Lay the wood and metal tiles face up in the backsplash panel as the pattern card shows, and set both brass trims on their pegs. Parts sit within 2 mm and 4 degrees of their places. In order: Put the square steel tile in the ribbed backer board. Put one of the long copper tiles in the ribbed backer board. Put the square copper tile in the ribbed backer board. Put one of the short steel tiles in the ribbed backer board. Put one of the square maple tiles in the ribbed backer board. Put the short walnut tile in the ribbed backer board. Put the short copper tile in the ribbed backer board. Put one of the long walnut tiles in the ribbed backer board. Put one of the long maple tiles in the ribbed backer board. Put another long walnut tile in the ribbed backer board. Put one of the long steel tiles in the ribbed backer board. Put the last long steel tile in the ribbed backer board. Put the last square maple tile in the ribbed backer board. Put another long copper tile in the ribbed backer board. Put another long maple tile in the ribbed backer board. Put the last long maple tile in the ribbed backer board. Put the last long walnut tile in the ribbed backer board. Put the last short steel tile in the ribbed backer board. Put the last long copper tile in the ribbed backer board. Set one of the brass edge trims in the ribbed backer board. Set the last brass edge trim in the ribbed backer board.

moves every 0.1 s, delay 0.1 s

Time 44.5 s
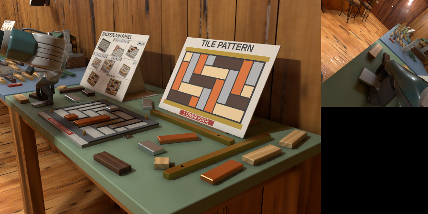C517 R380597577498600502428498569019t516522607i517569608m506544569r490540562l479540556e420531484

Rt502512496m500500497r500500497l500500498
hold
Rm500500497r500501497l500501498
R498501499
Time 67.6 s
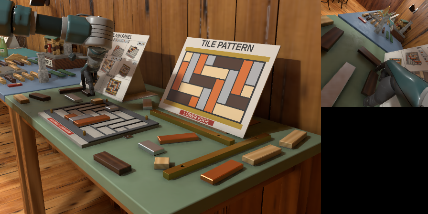C517 R416592616499600501446499584059t515496625i515597625m506544574r490540566l479538559e450522519

R499502499
hold
R498500499t500502500i500497500
Rt500504500i500495500
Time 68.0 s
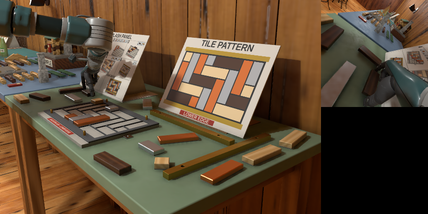C517 R416593616500600501446499584058t515496625i515596625m506544574r490540566l479538559e450522519

Rt500504500i500495500
Rt500504500i500495498
Rt500504500i500495496
Rt500504499i500494493
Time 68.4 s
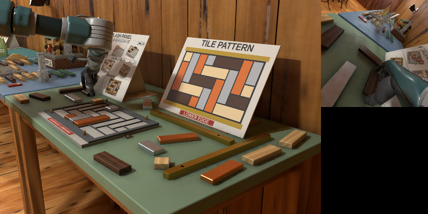C517 R416593616500600501446499584051t515501625i515590623m506544574r490540566l479538559e450522519

Rt500504500i500496501l500501500
Rt500512501i501490504m500500498r500500498l500501498
Rt501519501i502483504m500500497r500500497l501500497
Rt501519500i502481500m500500497r500500497l501501497
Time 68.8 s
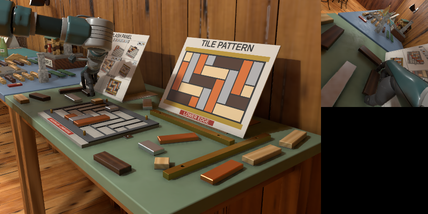C517 R416593616500600501446499584048t515503625i515589625m506544572r490540564l479539557e450522519

Rt501520499i502480495m500500497r500500497l501501498
Ri501480495m500500497r500500497l501501498
Ri501481496m500500497r500500497l500500498
Rt501521500i501482498m500500497r500500497l500500498
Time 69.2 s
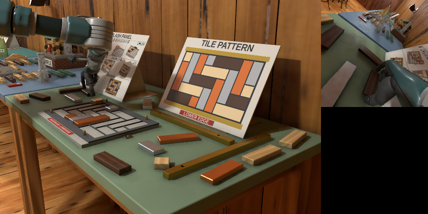C517 R416593616500600501446499584049t515502624i515587622m506544568r490540560l479540554e450522519

hold
R499498499m500500497r500501497l500501498
R498489499
R498478499m500500497
R499466496500499500500m500501498r499501499l500501499e505484493
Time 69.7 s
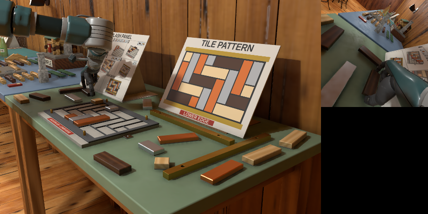C517 R416591615500600501446499584049t515502624i515587622m506544565r490541557l479541552e451520518

R502459489e507480487
R506459476e509481475
R509466463499499500500r500502499e510484462
R513479453
